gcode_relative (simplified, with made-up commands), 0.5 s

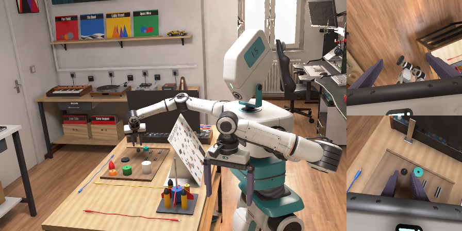R 483 -704 73, -10 -49 -87, -98 19 1, 35. L 365 392 283, 0 0 -100, 70 -71 0, 128. Base. Camera 780 1282 890, -25 -92 -31, -96 29 -7

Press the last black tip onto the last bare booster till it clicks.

T1 G91 G1 X-1.6 Y-3.6 Z-6.9 A0.0 B0.1 C-0.6 S34.6
